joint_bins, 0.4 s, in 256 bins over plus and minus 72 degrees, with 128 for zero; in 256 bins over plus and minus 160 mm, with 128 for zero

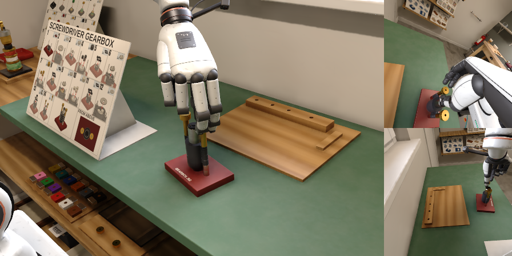R joints -6 12 98 -68 117 92, 510 -74 157, -2 0 -100, -54 -84 1, 33, tips 21 39 177, 34 93 178, 9 94 178, -14 57 94, -31 55 85. Torso joints 391. Base. Camera -20 -633 566, 58 65 -49, 71 -70 -8

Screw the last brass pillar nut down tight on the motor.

126 99 160 135 69 98 63 128 128 128 128 128 128 128 128 128 128 128 128 128 128 128 128 128 128 128
